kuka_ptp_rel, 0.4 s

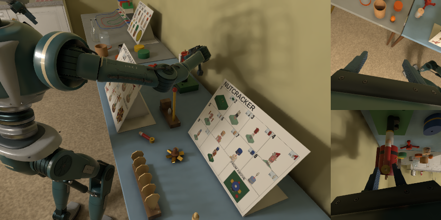R joints 57 55 -46 49 -62 51 97, 658 -464 963, 74 46 -49, -63 72 -28, 33. L joints 89 67 -66 69 -81 88 -36, 550 461 1104, 39 -31 -87, -63 -78 -1, 92. Torso joints 398. Base. Camera -430 -716 1474, 74 27 -62, 34 -94 0

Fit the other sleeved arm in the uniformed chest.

R: PTP_REL {A1 -0.80, A2 1.51, A3 0.22, A4 1.98, A5 0.40, A6 -0.17, A7 0.74}
R: GRIP(33.4)
L: PTP_REL {A1 -0.70, A2 1.29, A3 0.09, A4 3.90, A5 0.21, A6 -0.90, A7 2.72}
L: GRIP(105.1)
